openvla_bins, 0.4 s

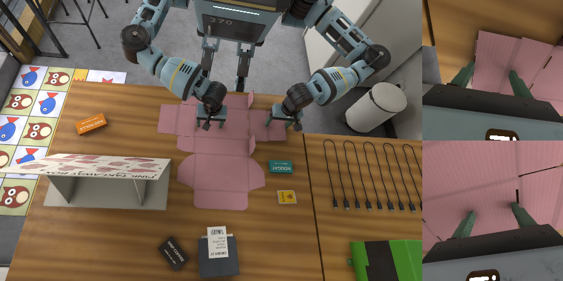R -5 -66 992, -8 42 91, -100 -6 -6, 80. L 278 -69 1008, -12 40 91, -99 -9 -10, 77. Base. Camera 889, 8 -41 -91

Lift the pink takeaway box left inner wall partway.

128 128 128 128 128 128 185 115 115 100 127 125 131 174 128 128 128
